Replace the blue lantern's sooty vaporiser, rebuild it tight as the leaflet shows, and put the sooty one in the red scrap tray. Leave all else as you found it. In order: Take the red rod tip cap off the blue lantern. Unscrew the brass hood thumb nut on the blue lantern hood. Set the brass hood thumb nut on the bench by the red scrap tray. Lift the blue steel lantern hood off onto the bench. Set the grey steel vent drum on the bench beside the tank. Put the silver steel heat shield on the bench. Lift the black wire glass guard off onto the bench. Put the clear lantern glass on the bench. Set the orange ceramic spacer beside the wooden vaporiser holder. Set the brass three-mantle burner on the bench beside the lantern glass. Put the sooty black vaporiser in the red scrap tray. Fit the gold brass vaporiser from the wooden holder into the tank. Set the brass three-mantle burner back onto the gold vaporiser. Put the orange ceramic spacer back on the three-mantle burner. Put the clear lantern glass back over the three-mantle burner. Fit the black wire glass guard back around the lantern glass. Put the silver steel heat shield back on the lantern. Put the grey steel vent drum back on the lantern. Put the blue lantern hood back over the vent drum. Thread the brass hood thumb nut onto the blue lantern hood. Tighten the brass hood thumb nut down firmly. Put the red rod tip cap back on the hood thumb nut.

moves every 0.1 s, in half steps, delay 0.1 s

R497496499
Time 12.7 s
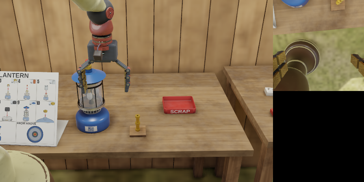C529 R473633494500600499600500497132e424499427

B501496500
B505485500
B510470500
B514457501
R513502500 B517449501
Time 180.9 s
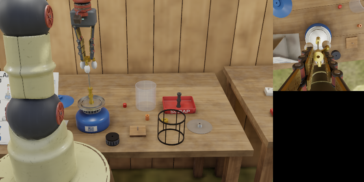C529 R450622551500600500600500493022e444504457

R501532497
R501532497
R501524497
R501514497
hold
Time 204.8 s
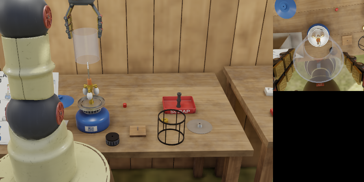C529 R450601551500600500600500493099e444500450

hold
R501516496
R501538496
R501560497
R502568499
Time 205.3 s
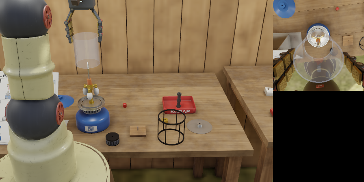C529 R450607551500600500600500493099e444501451

R501576497
R501574497
R501574496
R502574495
R501574496
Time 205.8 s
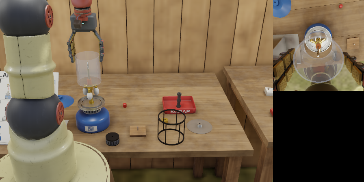C529 R450628551500600500600500493099e444505459

R501572497
R501570497
R501566497
R501548497
R501532496
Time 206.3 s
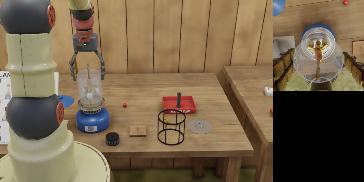C529 R450648551500600500600500493099e445512468

R501518497
R503510497
R501502497
R501498497
hold
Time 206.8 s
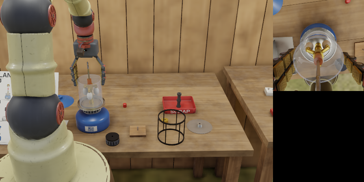C529 R450652551500600500600500493099e445514470

hold
R501498497500500500520
hold
hold
hold
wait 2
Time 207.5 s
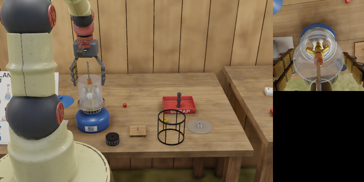C529 R450653551501600500600499493102e445515471

hold
hold
hold
hold
R501484497
R501464497
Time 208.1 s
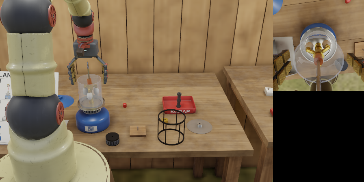C529 R450653551501600500600499493119e445515471

R501434497
R501406497
R502390499
R504386499
R525402491498500501513
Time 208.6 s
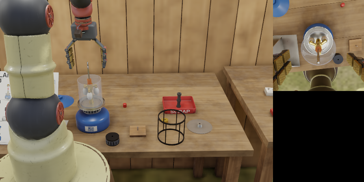C529 R450632551501600501600499493119e444508462

R563434480
R594466471
R607488467
R611500465
R608506464
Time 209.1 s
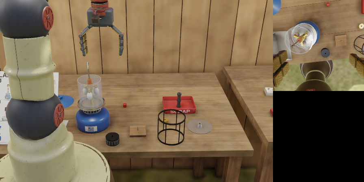C529 R469620545500600500600500493130e449503453

R608510464
R606514465
R607520467
R605528467
R601536467
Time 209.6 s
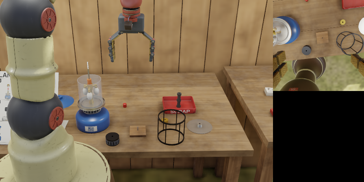C529 R498624536499600500600501493132e459504452

R596544466
R593552470
R586564472
R576576475
R564586478
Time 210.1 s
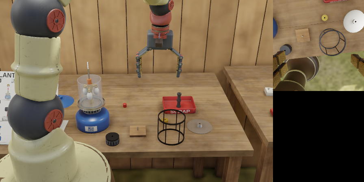C529 R523639529499600500600501493132e472510456

R550594480
R537600485
R526600489
R515592495
R505574496
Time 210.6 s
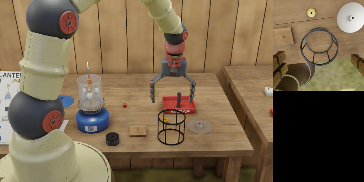C529 R534665525499600499600501493132e486522465

R499550498
R497526497
hold
R497498499
hold
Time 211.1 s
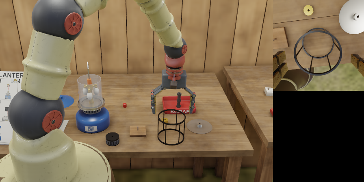C529 R535675525500600500600500493132e489529469

hold
Re505496509
hold
hold
R499514498
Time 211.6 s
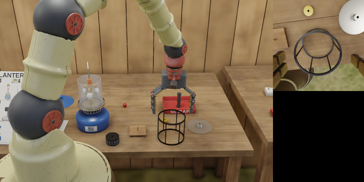C529 R535675525500600500600500493132e490528469

R499528498
R499530498
R500518500
R497508499
R497500497
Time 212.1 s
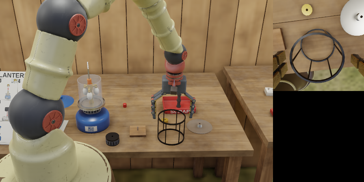C529 R535681525500600499600500493132e492532471

hold
R499496498502500499472
hold
hold
hold
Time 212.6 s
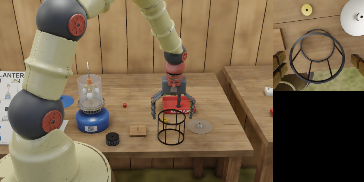C529 R535681525500600500600500493132e492532471

hold
hold
hold
hold
hold
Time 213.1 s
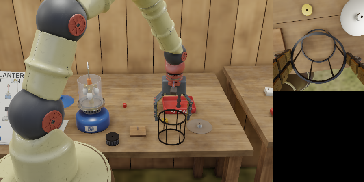C529 R535681525500600500600500493112e492532471

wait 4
R497498497
R495498498
hold
hold
hold
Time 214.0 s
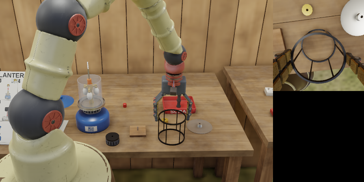C529 R535681525500600500600500493112e491532471

R497498499
R497494499
R497474499
R497448499
R496416499
R491394499
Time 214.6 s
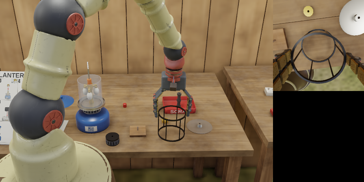C529 R534674525500600501600500493112e490529469

R488382502
R482384504
R475386507
R465388510
R458390513
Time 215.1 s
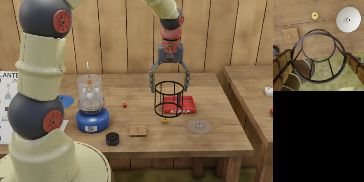C529 R530645527501600501600500493112e480515459

R450394513
R438400517
R430408518
R421416521
R413424524
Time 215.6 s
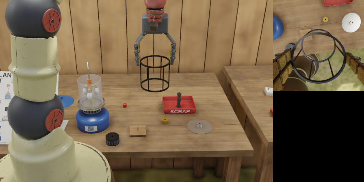C529 R515620531501600501600499493112e467504451

R406434527
R402442528
R398452529
R394460531
R392468531
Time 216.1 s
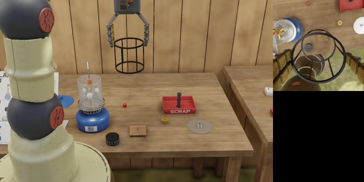C529 R490605539501600500600499493112e456500446

R392474531
R390480532
R392486531
R400492529
R415498523
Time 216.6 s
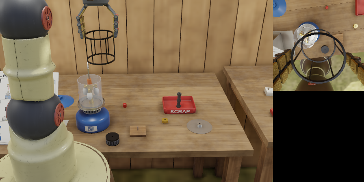C529 R461600547501600500600499493112e447499447

R440506517
R465510508
R486506503
hold
hold
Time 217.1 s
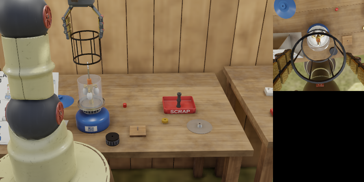C529 R450602551501600500600499493112e444500451

hold
hold
R504496499
R506496498
hold
hold
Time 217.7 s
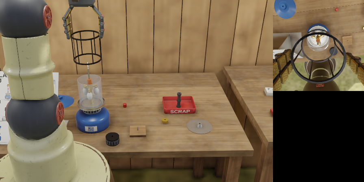C529 R450602551500600500600500493112e444500451

hold
R499516498
R499538498
R499560498
R501568497
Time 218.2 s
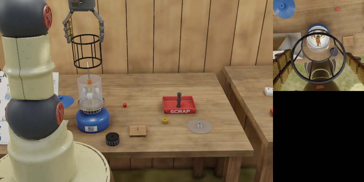C529 R450608551501600500600499493112e444501452

R501566497
R503558497
R502540495
R501524496
R501512497
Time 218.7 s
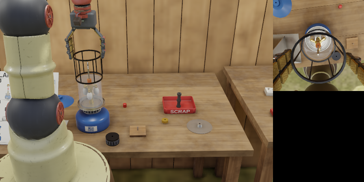C529 R450624551501600500600499493112e444505458

R501510497
hold
R501500497
hold
hold
R501514497
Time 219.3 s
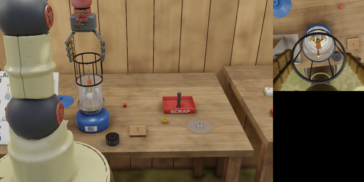C529 R450626551501600500600499493112e444505459

R502534499
R501548497
R502552499
R501554497
R502554495
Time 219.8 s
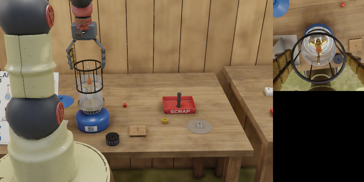C529 R450636551501600500600499493112e444508463

R501554496
R501550497
R501540497
R501528497
R501516497
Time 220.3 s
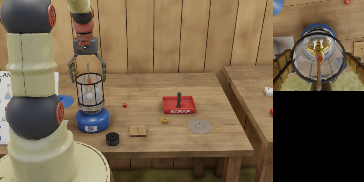C529 R450651551501600500600499493112e445514470

R501510497
R501504497
hold
hold
R501498497500500500520
hold
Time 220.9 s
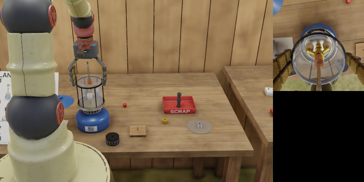C529 R450654551500600500600500493112e445515471

hold
hold
hold
hold
hold
hold
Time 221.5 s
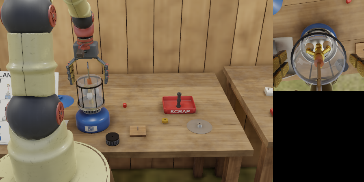C529 R450654551500600500600500493131e445515472

R503484497
R503462497
R501432497
R501404497
R502386499
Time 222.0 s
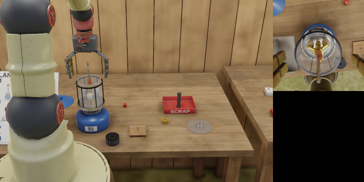C529 R450644551500600500600500493132e445512468

R502382499
R523400498498500501460
R564432495498500501460
R597464493498500501460
R614484494
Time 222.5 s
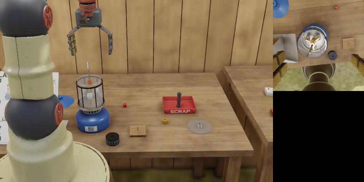C529 R458621550500600500600500493130e446504457

R618498491499502498460
R615504489499502498460
R615506489499500498460
R615508489501500497460
R614512492501500497460
